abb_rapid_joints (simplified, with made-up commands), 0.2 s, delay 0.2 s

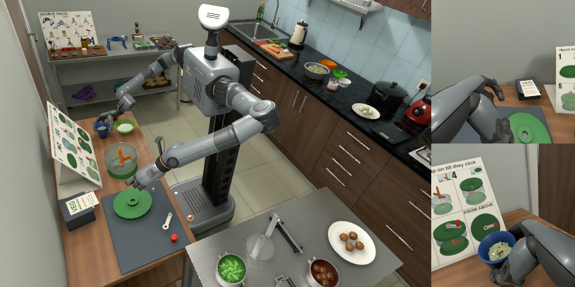R joints -5 60 -22 98 -159 15 -79, 540 -292 846, 46 60 -65, 79 -61 0, 53, tips 17 11 123, 27 81 124, 6 79 124, -13 40 60. L joints 99 106 -123 116 -109 18 -106, 516 302 1026, 18 -45 -88, -93 -36 0, 21, tips 17 -20 107, 26 -72 109, 6 -44 75, -13 -40 66. Torso joints 733. Base. Camera 697 1022 1892, -45 -60 -66, -86 50 12
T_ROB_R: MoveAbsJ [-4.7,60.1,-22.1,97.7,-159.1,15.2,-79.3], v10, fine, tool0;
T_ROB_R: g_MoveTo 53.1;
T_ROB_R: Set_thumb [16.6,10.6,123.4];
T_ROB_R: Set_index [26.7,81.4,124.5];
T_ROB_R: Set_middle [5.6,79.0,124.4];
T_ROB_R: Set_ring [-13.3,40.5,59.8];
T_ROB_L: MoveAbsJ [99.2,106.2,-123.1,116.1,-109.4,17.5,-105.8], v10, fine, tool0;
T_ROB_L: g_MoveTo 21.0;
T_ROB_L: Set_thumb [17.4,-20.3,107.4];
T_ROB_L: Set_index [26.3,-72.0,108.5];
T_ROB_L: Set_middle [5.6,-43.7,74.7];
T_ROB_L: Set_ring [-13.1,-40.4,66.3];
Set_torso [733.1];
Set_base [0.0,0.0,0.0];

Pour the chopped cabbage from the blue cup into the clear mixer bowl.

T_ROB_R: MoveAbsJ [-7.1,62.0,-18.1,101.7,-150.8,17.4,-86.0], v150, fine, tool0;
T_ROB_R: g_MoveTo 38.1;
T_ROB_R: Set_thumb [17.7,26.9,121.7];
T_ROB_R: Set_index [25.7,72.8,123.7];
T_ROB_R: Set_middle [5.6,70.3,122.6];
T_ROB_R: Set_ring [-13.3,41.5,57.8];
T_ROB_L: MoveAbsJ [99.3,106.4,-123.1,116.2,-109.1,17.6,-106.2], v10, fine, tool0;
T_ROB_L: Set_thumb [17.2,-20.9,107.9];
T_ROB_L: Set_index [25.8,-72.1,108.5];
T_ROB_L: Set_middle [5.6,-43.7,74.8];
T_ROB_L: Set_ring [-13.4,-40.7,66.1];
